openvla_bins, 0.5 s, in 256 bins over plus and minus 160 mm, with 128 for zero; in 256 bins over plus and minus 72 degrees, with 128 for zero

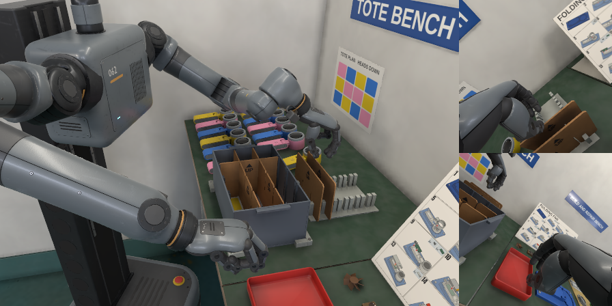R 26 202 630, 35 79 50, 93 -35 -10, 18, tips 17 29 123, 25 64 124, 6 64 124, -13 41 66. L 244 -2 907, 10 85 51, -99 16 -7, 16, tips 16 -30 123, 25 -63 125, 6 -63 124, -13 -40 67. Base. Camera 1403, -1 -87 -50

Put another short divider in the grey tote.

128 128 128 128 128 128 48 128 128 128 128 128 128 128 128 128 128 128 128 128 138 133 128 127 127 43 128 128 128 128 128 128 128 128 128 128 128 128 128 128 128
